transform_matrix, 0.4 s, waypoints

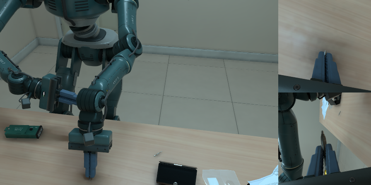R 525 171 127, 5 98 -19, 28 -19 -94, 7. L 711 261 25, 41 3 -91, 5 -100 0, 3. Camera 1139 472 631, -80 -13 -58, -17 99 0
right matrix: 0.959 0.280 0.050 0.525 0.005 -0.192 0.981 0.171 0.285 -0.941 -0.185 0.127; gripper: 0.007
left matrix: 0.909 0.054 0.413 0.711 0.047 -0.999 0.026 0.261 0.414 -0.004 -0.910 0.025; gripper: 0.003

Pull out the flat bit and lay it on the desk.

right matrix: 0.959 0.281 0.050 0.524 0.005 -0.192 0.981 0.171 0.285 -0.941 -0.185 0.127; gripper: 0.001
left matrix: 0.908 0.056 0.414 0.711 0.050 -0.998 0.025 0.261 0.415 -0.002 -0.910 0.019; gripper: 0.000
